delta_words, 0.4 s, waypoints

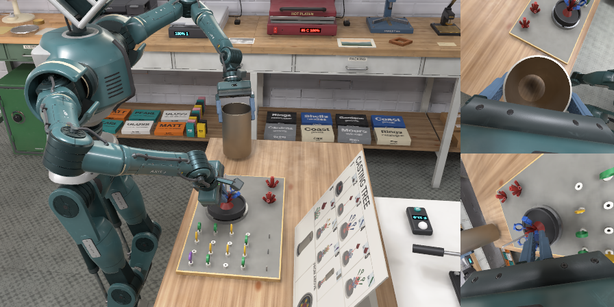R -39 769 1041, 27 81 52, -11 56 -82, 9. L 5 718 1412, 7 83 -56, -99 0 -14, 99. Base. Camera 866, -1 52 85, 100 2 0

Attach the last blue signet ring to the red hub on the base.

R down 7 away 4 tipaway 2 close 3 L left 1 up 3 tipaway 0 close 13 B500500500
